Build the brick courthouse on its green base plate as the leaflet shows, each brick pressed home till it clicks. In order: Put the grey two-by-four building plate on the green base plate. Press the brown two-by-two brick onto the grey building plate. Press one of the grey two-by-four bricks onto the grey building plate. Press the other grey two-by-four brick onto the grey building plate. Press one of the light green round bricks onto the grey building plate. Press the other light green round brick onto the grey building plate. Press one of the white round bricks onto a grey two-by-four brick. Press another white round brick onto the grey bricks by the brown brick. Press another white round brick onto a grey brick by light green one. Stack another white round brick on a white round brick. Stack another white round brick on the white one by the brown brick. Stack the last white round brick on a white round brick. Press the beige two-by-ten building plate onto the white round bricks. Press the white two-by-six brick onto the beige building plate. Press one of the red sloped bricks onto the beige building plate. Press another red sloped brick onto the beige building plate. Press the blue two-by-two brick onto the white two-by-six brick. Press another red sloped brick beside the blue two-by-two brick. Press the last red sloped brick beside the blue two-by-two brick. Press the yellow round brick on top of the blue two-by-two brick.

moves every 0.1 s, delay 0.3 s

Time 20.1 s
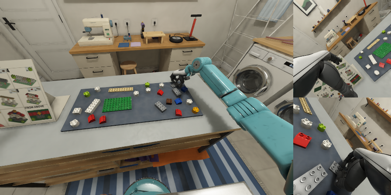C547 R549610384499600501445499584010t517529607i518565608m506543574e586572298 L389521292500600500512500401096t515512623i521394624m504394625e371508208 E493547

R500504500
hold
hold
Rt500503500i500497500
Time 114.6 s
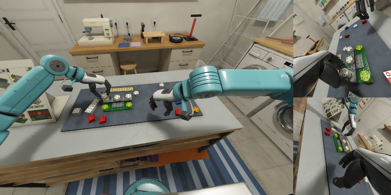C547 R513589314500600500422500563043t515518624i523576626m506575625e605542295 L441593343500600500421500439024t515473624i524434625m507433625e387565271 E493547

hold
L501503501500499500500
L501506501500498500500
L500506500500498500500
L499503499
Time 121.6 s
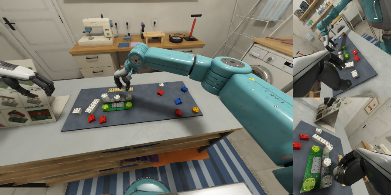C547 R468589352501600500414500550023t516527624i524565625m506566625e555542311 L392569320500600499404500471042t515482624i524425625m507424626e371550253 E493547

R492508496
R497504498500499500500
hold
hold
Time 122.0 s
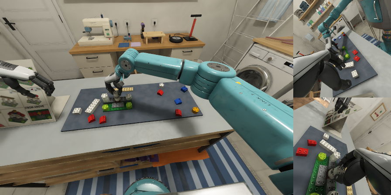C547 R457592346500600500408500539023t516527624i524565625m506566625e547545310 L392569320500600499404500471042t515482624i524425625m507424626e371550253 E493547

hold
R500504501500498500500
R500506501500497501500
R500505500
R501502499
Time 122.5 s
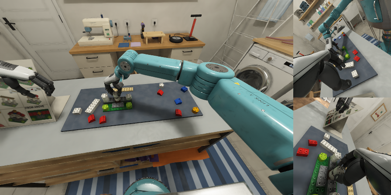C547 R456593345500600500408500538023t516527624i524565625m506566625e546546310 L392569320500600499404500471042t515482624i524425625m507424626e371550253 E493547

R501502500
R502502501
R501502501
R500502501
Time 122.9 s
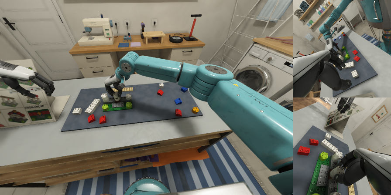C547 R456595345499600500407499536023t516527624i524565625m506566625e546548310 L392569320500600499404500471042t515482624i524425625m507424626e371550253 E493547

R500503501
R500504500e499498501
R501509500
R501514500
R501513500
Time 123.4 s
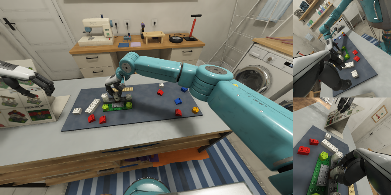C547 R456595346499600500407499536023t516527624i524565625m506566625e546548310 L392569320500600499404500471042t515482624i524425625m507424626e371550254 E493547

hold
R501511500
hold
hold
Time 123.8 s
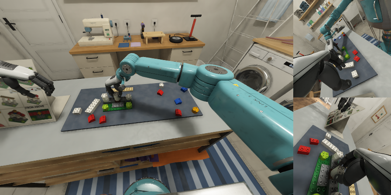C547 R456596346498600501407498536023t516527624i524565625m506566624e546548310 L392569320500600499404500471042t515482624i524425625m507424626e371550254 E493547

R502511501495500500500
R502511502493500501500
R501511500502500498500
R500510497510500495500
R500507498506500497500
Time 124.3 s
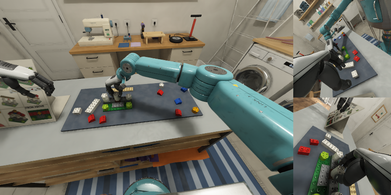C547 R456596346497600497407499536023t516527624i524565625m506566624e546548310 L392569320500600499404500471042t515482624i524425625m507424626e371551254 E493547

R501503501498500501500t501519494i498490497m500492497
R501502501496500502500t501506499i499497499m500497499
R500502501t500499500i500501500m500500499
R500501501t500499500i500501500m500501500
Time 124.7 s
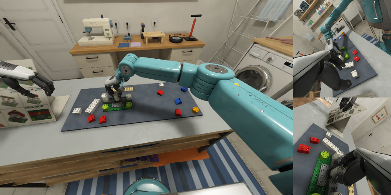C547 R456596345500600504407498536023t515527624i524565625m506566624e546547310 L392569320500600499404500471042t515482624i524425625m507424626e371550254 E493547

R500499500t500498500i500501500m500501500
R501491500t500498500i500502500m500502500
R503481502500501500500t500498500i500503500m500503500
R514475507500505500500t500492500i500510500m500509500
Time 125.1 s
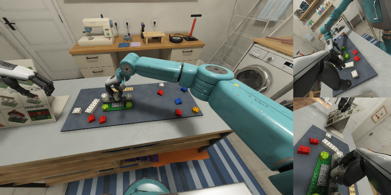C547 R456596345499600501407498536027t516525624i524567625m506567624e547547310 L392569320500600499404500471042t515482624i524425625m507424626e371550254 E493547

R526477513499509500500e523484503
R539486520499512500500i500506500e531488503
R547496524499514500500m501502501e537494501
R551504526500515500500
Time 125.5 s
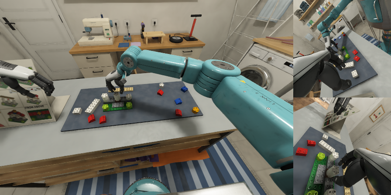C547 R460588347499600501409498540038t515520624i524574626m506574625e549544311 L392569320500600499404500471042t515482624i524425625m507424626e371550254 E493547

R551507526500516499500
R550510526499516499500
R550511526499516500500
R550513525500515500500e528503494
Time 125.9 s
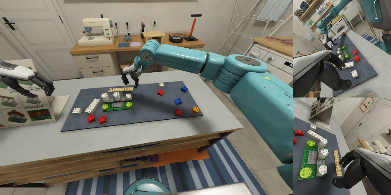C547 R480587357498600501419498558046t515516624i524577626m507577626e563541311 L392569320500600499404500471042t515482624i524425625m507424626e371550253 E493547

R550513525500515499500e524501494
R549513525500515499500e521503494
R547514524500515500500e519505494
R540513520500513500500
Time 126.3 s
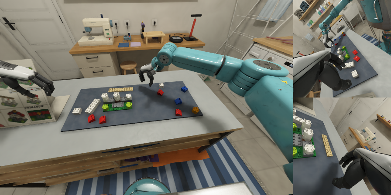C547 R501592368499600500434499575046t515516624i524577626m507577626e576543309 L392569320500600499404500471042t515482624i524425625m507424626e371550253 E493547

R531511516500510499500
R521509511500506499500
R514509507500504500500
R507506504
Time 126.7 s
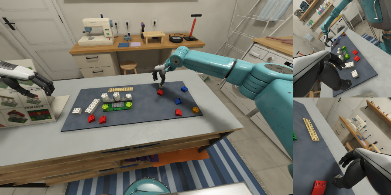C547 R519597377499600500450500587046t515516624i524577626m507577626e584545307 L392569320500600499404500471042t515482624i524425625m507424626e371550253 E493547

R502502501500501500500
hold
hold
hold
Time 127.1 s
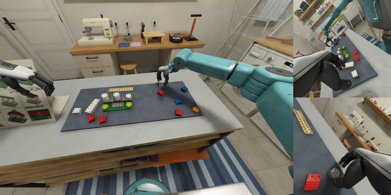C547 R524600380499600500455500589046t515516624i524577626m507577626e586546306 L392569320500600499404500471042t515482624i524425625m507424626e371550253 E493547

R499505501
R499511501t500503501i500497500m500497500
R500516500t500503500i500498499m500498499
R500517500t500510499i499495499m500495499
R500512500t500504500i500495500m500495500
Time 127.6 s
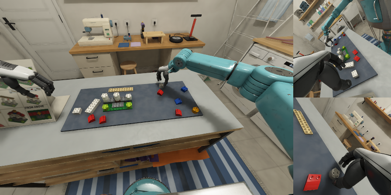C547 R524601380500600500455500589046t515516624i524577626m507577626e586547306 L392569320500600499404500471042t515482624i524425625m507424626e371550253 E493547

R500505500t500504500
R500502500t500502500i500497500m500496500
Rt500503500i500495500m500495500
Rt500503500m500495500
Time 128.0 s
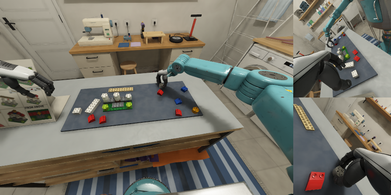C547 R524607380500600500455500589034t516523624i524572625m507573625e585550306 L392569320500600499404500471042t515482624i524425625m507424626e371550253 E493547

Rt500503500i500496500m500495500
Rt500501500i500499500m500499500
R498496499500498499500t500511498i499495499m499495498
R495489497500496499500t501521494i498491497m499491496
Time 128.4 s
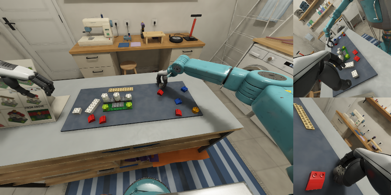C547 R524607380500600500455500589028t516525624i524568625m507568625e585550306 L392569320500600499404500471042t515482624i524425625m507424626e371550253 E493547

R487483492500492500500t502526492i498489497m499488495
R478481485500485500500t502524492
R468482479500478500500t502525492i499487496m500487495e494492503
R461484475500473500500e488493505
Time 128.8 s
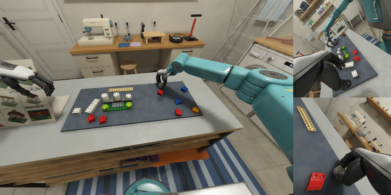C547 R522604379500600500451500587024t515527624i523566625m506566625e585549306 L392569320500600499404500471042t515482624i524425625m507424626e371550253 E493547

R456485473500471500500t502524492e483496506
R455486472500470500500e478499507
R456488472499469500500e474500507
R456489472499469500500
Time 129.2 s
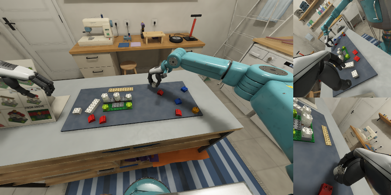C547 R508597370501600500426500567024t515527624i524566625m506566625e582546307 L392569320500600499404500471042t515482624i524425625m507424626e371550253 E493547

R456491472500470500500
R456493472500470500500
R461496475500473500500
R468499480500479500500
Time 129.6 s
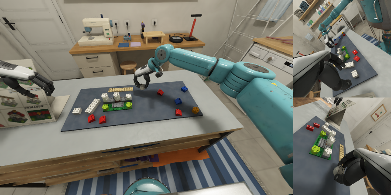C547 R490592358501600500404500528024t515527624i525565625m506566625e572546310 L392569320500600499404500471042t515482624i524425625m507424626e371550253 E493547

R479504486500486500500
R488509492500492500500
R495510497500496500500
hold
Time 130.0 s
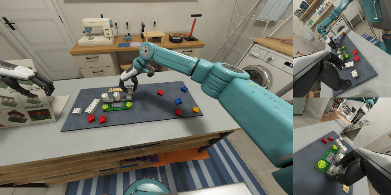C547 R475591348501600501400501493024t515527624i525566625m506566625e557547311 L392569320500600499404500471042t515482624i524425625m507424626e371550253 E493547

hold
hold
hold
hold
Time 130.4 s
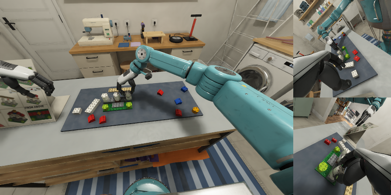C547 R472593347501600500401501488024t515527624i525566625m506566625e553549311 L392569320500600499404500471042t515482624i524425625m507424626e371550253 E493547

R501500501
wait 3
R499502501499502500500
R499505501499504501500t503525491
R500505500
R501503499
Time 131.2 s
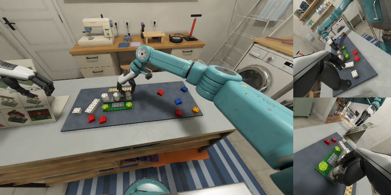C547 R473593347501600501401501488024t515527624i525566625m506566625e553549311 L392569320500600499404500471042t515482624i524425625m507424626e371550253 E493547

R501501499
R501501501
R500501501
R499501500
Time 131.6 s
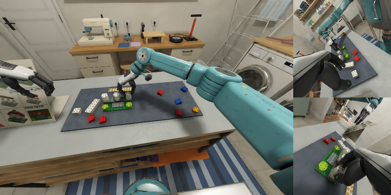C547 R473595347500600500400500491023t516527624i525566625m506566625e554550311 L392569320500600499404500471042t515482624i524425625m507424626e371550253 E493547

R499502500
R500504500
R500508500e501500500
R501513500
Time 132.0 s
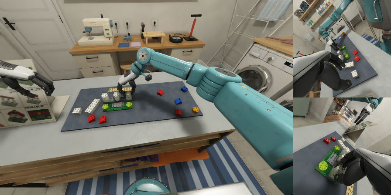C547 R473595347500600500400500491023t516527624i525566625m506566625e553550311 L392569320500600499404500471042t515482624i524425625m507424626e371550254 E493547

R501512500
hold
hold
hold
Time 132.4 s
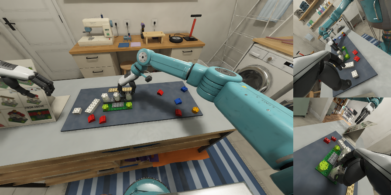C547 R472596348499600500400499491023t515527624i525565625m506566625e554550311 L392569320500600499404500471042t515482624i524425625m507424626e371550254 E493547

Lt500503501i499496501m499505498
Lt500512502i497486502m498518487
Lt500522501i495479501m499530468
Lt500526498i495475497m500525458
Lt500519497i494483496m501513464
Lm501503484
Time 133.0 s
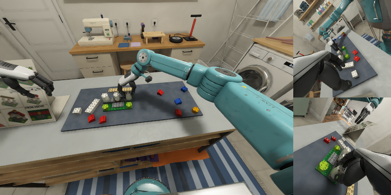C547 R472596348499600500400499491023t515527624i525565625m506566625e554550311 L392569320500600499404500471044t515484624i523422626m506427624e371550254 E493547

Lm501501493
Lm500500497
hold
Lm500500498
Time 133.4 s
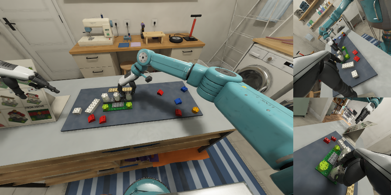C547 R472596348499600500400499491023t515527624i525565625m506566625e554550311 L392569320500600499404500471070t515511623i516395624m506456578e371550254 E493547

hold
L501500502t500493502i500508502
R500510501496500499500 L511499510500494500500t500487502i500514502
R500510502493500499500 L523499520500486500500t500485500i500516497
R501510500501500499500 L533498528500479500500t500488497i500512494
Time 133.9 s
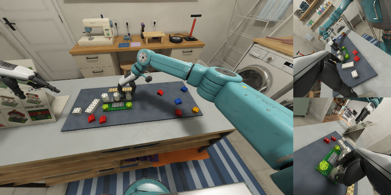C547 R472596348499600500400499491023t515527624i525565625m506566625e554550311 L392569320500600499404500471071t515512623i515394624m506457574e371550254 E493547

R501509498511500500500 L538497533500476500500t500491492i500511486
R501506498507500500500 L541497535501474500500t500490485i500511485
R500502500497500500500t502520494i498491498m499490497 L541498535501474500500t501490485i501511489
R500501501495500500500t501508498i499496499m500496498 L541499535501474499500t501489489i501510495
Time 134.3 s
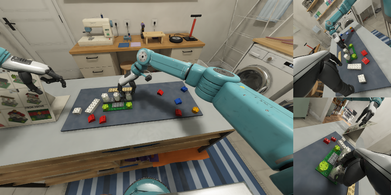C547 R472596348499600500400499491023t515527624i525565625m506565624e552550311 L402568329500600499413499450045t515495623i515414621m506457574e373551257 E493547

R500501501t500499500i500501500m500500499 L542500534501474499500t501488495i501510499e519497526
Rt500499500m500501500 L542502534501474500500t501490498i501505500
R500499500t500498500i500501500m500501500 L542504534501474500500t501491499i501505500
R501491499t500498500i500502500m500502500 L542508534501474500500t500501500i500501500
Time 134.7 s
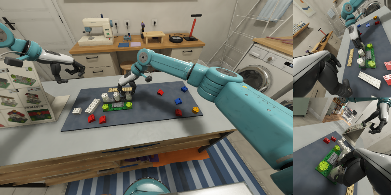C547 R473596347499600500400499491025t515526624i524566625m506566625e554550311 L420567343500600499437499422025t516482607i517428608m506457574e379552266 E493547

R504482497t500495500i500505500m500505500 L541511534501475500500t500501499i501505498m500500498
R514478489500501500500t500494500i500508500m500508500 L539517532501476500500t500501500i500502500m500499500
R526479480499503500500m500506500 L537524530501477500500t500497501m500500501
R536485471499504500500i499504500e552492496 L531534525500480501500t500496501
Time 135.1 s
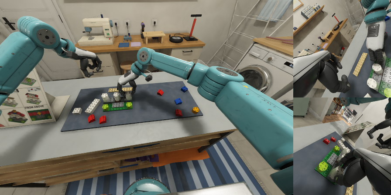C547 R473594347499600500400499492030t515523624i525568625m506569625e555549311 L437569357500600499470500405014t517475606i517433607m506457574e390551278 E493547

R542491466499504500500e558493491 L524542520500484501500t500498500i500502500
R545496463499504499500 L516548513501489501500t500493497i501508497m500500497
R545499463499504499500 L509550507501494500500t500500499i500501500m500499500
R545501463499505500500 L504544503t501500501i500498501m500500501
